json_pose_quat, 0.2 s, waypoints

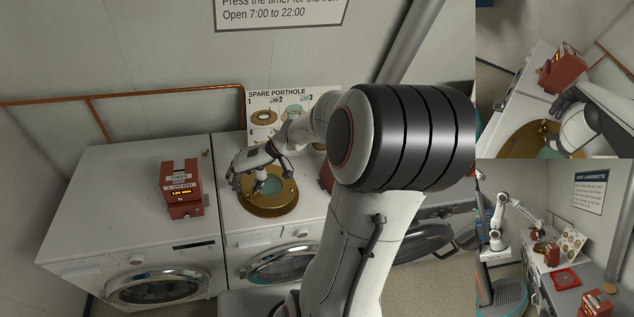R 507 66 927, 0 -1 -100, 26 96 -1, 41, tips 19 36 177, 33 98 178, 9 98 178, -14 57 94, -31 55 84. Base. Head -6 46. Camera 22 149 1587, 69 -7 -72, -10 -99 0
{"arm": {"position": [0.507, 0.066, 0.927], "rotation": [0.001, 0.133, 0.991, -0.006], "gripper": 0.041, "thumb": [0.019, 0.036, 0.177], "index": [0.033, 0.098, 0.178], "middle": [0.009, 0.098, 0.178], "ring": [-0.014, 0.057, 0.094], "little": [-0.031, 0.055, 0.084]}, "base": [0.000, 0.000, 0.000], "head": [-0.101, 0.800]}

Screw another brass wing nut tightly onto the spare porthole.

{"arm": {"position": [0.504, 0.065, 0.926], "rotation": [0.000, 0.134, 0.991, -0.007], "gripper": 0.048, "thumb": [0.025, 0.028, 0.178], "little": [-0.030, 0.055, 0.084]}}
